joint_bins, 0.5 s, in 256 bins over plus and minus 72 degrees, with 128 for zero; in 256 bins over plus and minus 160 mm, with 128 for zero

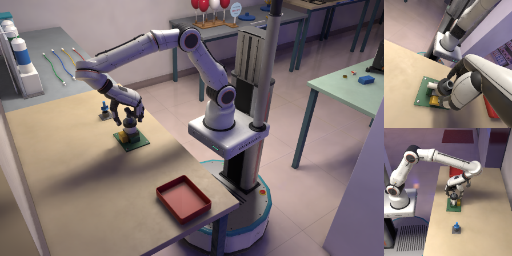R joints 13 26 78 -52 145 132, 515 -104 104, 0 -1 -100, -93 37 0, 44, tips 22 21 176, 21 111 178, 9 62 105, -14 57 94, -30 56 84. Torso joints 404. Base. Camera 1058 938 866, -54 -62 -57, -76 65 1

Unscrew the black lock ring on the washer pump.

133 127 130 146 120 154 82 128 128 128 128 128 128 128 128 128 128 128 128 128 128 128 128 128 128 128
